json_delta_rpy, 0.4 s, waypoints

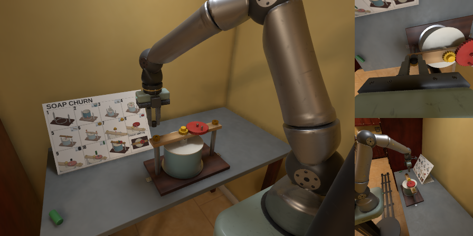R 484 221 1043, 0 1 -100, -9 -100 -1, 19. Camera -114 441 1401, 78 -41 -47, -46 -89 1

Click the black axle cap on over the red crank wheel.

{"arm": {"position": {"x": -24.8, "y": -153.1, "z": 22.8}, "rotation": {"roll": -0.2, "pitch": 0.2, "yaw": 4.6}, "grip": 0.00}}
